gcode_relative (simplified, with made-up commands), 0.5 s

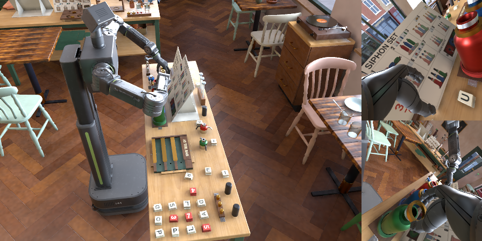R 353 -20 224, 0 0 -100, -19 98 0, 43, tips 12 11 105, 20 67 105, 5 66 105, -9 35 48, -18 35 43. L 408 342 150, 0 0 -100, -86 51 0, 62, tips 12 -2 104, 20 -77 106, 5 -76 105, -8 -34 55, -18 -33 50. Base. Camera 309 -1495 1312, 9 74 -66, 99 -13 -1

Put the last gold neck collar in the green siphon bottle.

T1 G91 G1 X0.2 Y0.4 Z-0.6 A-0.2 B-0.1 C0.4 S27.9
T2 G91 G1 X0.0 Y0.0 Z0.0 A0.0 B0.0 C0.0 S62.2
